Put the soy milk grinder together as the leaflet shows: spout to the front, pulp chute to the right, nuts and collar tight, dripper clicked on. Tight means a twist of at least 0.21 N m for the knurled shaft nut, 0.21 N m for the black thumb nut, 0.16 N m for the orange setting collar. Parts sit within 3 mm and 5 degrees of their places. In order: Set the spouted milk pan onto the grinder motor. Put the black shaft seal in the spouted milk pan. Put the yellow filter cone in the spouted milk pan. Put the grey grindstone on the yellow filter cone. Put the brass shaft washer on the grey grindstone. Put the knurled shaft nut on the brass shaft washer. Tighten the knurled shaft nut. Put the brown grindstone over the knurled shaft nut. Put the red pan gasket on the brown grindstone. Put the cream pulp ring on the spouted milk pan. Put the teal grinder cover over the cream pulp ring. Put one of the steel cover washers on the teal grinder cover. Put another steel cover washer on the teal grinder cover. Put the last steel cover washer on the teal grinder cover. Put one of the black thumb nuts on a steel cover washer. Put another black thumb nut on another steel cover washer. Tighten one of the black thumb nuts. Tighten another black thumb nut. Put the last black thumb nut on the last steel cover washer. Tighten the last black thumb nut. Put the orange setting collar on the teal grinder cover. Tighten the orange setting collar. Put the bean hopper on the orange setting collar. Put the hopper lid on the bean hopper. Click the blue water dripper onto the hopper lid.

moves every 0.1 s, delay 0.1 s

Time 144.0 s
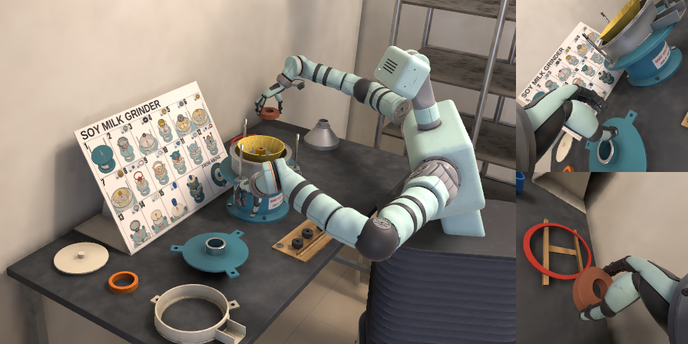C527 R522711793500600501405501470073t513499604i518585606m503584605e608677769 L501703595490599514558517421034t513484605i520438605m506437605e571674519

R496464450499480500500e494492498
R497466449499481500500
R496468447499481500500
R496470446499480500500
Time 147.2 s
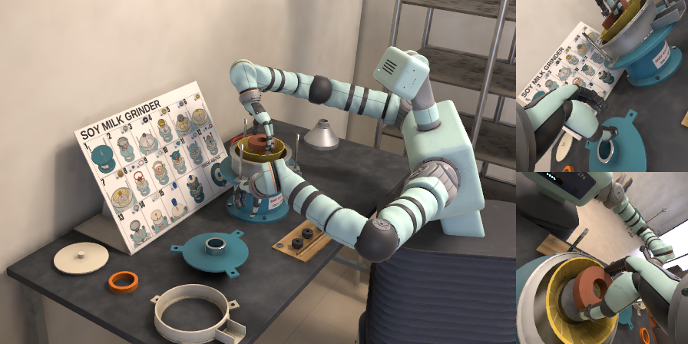C527 R511683659500600500553500415072t514499604i517584605m503584605e557660711 L501704595490599514558517421034t513484605i520438605m506437605e571674519

hold
R502498501
R501500503499500501500
R501502504499500503500
R501505503
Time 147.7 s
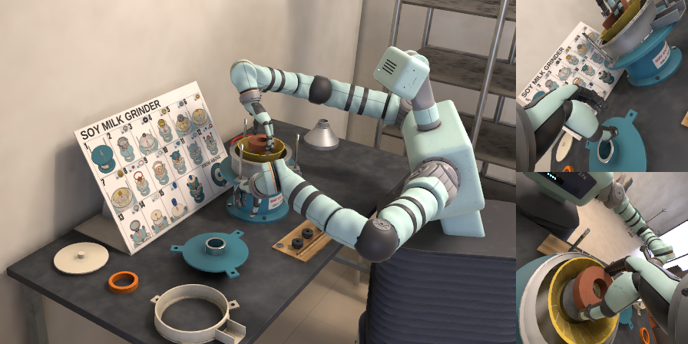C527 R511684660499600499553500415072t514499604i517584605m503584605e558661713 L501704595490599514558517421034t513484605i520438605m506437605e571674519

R502506501t500530498
R502508500e498511497
R502509501e498512498
R502509501e499508499
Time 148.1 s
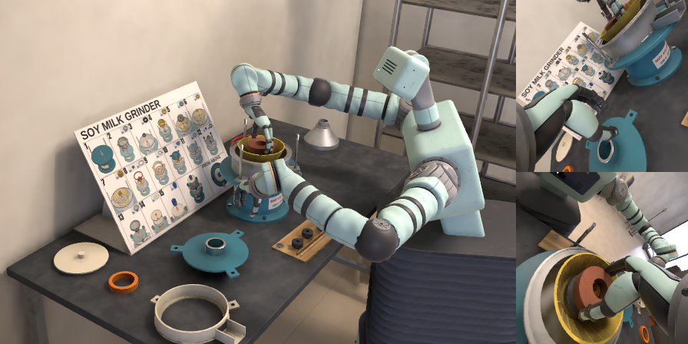C527 R511688660498600499553500415072t514499604i517584605m503584605e557665714 L501704595490599514558517421034t513484605i520438605m506437605e571674519

R502507501
R503503501
hold
hold
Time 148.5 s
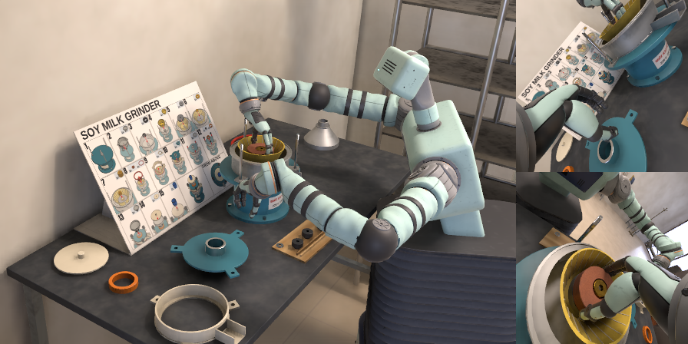C527 R511691660498600499553500415072t513499604i517584605m503584605e557667714 L501704595490599514558517421034t513484605i520438605m506437605e571674519

hold
Rt499515501i499492502m501494501
R502499500499499500500t500501500i500499500m500499500
Rt500499500i500501500m500501500
R502498501t500499500i500501500m500501500
Rt500499500i500501500m500502500
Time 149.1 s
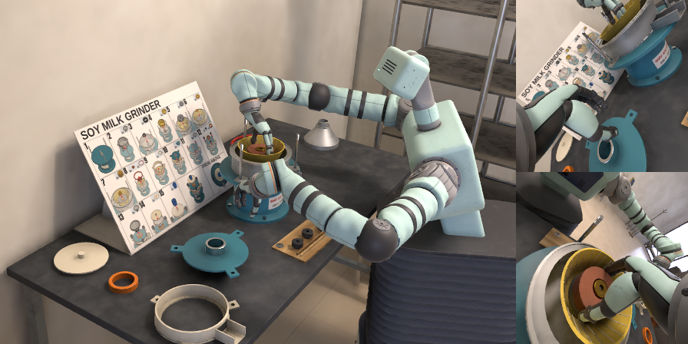C527 R511691660498600498554500416077t513496604i517587605m503585605e557667714 L501704595490599514558517421034t513484605i520438605m506437605e571674519

R502496501500501500500t500498501i500501500m500503500
R502487501i500501500m500503500
R502477502t500502501m501497500
R502474505500503500500t500511500i501500500m501490500
